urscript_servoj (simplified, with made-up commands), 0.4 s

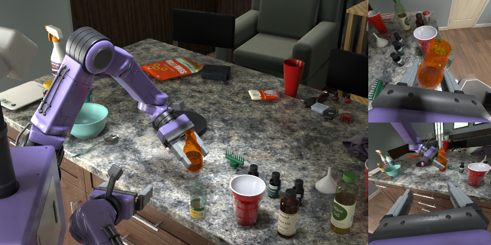R joints 80 24 98 142 9 61 47, 291 158 190, 33 90 -28, 94 -34 1, 88. L joints 155 8 -43 117 100 -86 53, 468 373 134, 56 -61 -56, -81 -56 -19, 54. Torso joints 736. Camera 360 -845 918, 6 87 -48, 100 -7 -1
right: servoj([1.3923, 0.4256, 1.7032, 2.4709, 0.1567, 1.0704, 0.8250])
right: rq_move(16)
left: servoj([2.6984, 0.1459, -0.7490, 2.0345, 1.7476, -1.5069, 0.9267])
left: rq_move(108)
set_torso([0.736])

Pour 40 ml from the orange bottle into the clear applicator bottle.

right: servoj([1.3929, 0.4263, 1.7043, 2.4711, 0.1591, 1.0694, 0.8246])
left: servoj([2.6392, 0.0971, -0.6836, 1.9867, 1.8537, -1.4159, 0.5332])
left: rq_move(133)
